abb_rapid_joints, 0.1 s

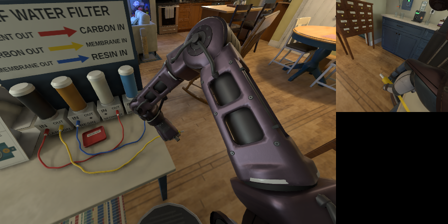R joints 118 2 -143 99 -51 81 53, 407 -119 60, 26 -41 -87, -92 -37 -10, 9, tips 16 27 105, 16 51 107, 4 46 102, -8 32 50, -17 32 46. Torso joints 572. Base. Camera 130 -19 494, 67 -16 -72, -23 -97 0
MoveAbsJ [118.1,2.2,-143.4,99.1,-50.9,80.7,52.7], vmax, fine, tool0;
g_MoveTo 8.7;
Set_thumb [16.2,27.1,105.4];
Set_index [15.5,51.2,107.0];
Set_middle [4.0,45.5,101.7];
Set_ring [-7.9,32.0,50.0];
Set_little [-17.3,31.8,45.9];
Set_torso [572.3];
Set_base [0.0,0.0,0.0];

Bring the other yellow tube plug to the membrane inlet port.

MoveAbsJ [119.4,0.9,-142.2,102.5,-58.1,79.6,46.8], vmax, fine, tool0;
g_MoveTo 0.0;
Set_thumb [13.1,44.5,99.2];
Set_index [15.9,45.3,105.5];
Set_middle [5.0,38.0,98.0];
Set_ring [-8.0,32.1,49.6];
Set_little [-17.9,31.7,46.7];
Set_base [0.0,-0.1,0.0];
